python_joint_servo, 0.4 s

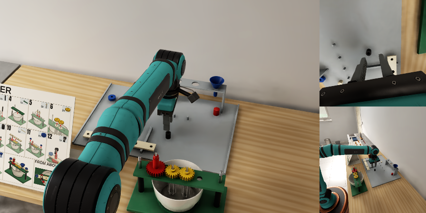R joints -2 6 94 0 80 -95, 716 22 947, 0 0 -100, -99 -12 0, 32. Base. Camera -219 -282 1801, 74 26 -62, 33 -94 0
arm.servo_j([-0.033, 0.101, 1.649, 0.000, 1.391, -1.661])
arm.gripper.move(0.032)
base.move(0.000, 0.000, 0.000)

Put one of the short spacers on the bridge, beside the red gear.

arm.servo_j([-0.036, 0.130, 1.683, 0.003, 1.319, -1.636])
